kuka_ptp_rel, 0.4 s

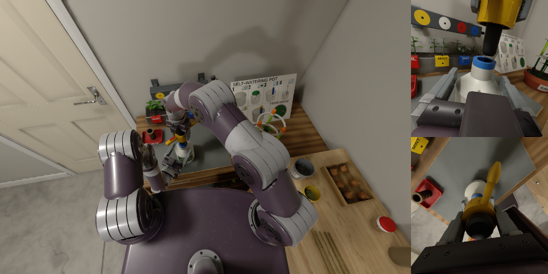R joints -39 49 16 72 0 44 -119, 439 123 259, 0 -1 -100, -37 -93 1, 62. L joints 12 77 74 44 -38 -104 -9, 427 136 133, 91 -41 4, -41 -91 0, 93. Torso joints 892. Base. Camera 12 4 953, 51 0 -86, 1 -100 0

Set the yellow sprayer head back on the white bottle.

R: PTP_REL {A1 -0.20, A2 1.09, A3 -0.58, A4 -1.32, A5 -0.35, A6 1.07, A7 0.55}
R: GRIP(51.1)
L: PTP_REL {A1 0.98, A2 2.91, A3 -1.51, A4 -2.34, A5 -1.81, A6 -0.57, A7 0.37}
L: GRIP(68.0)
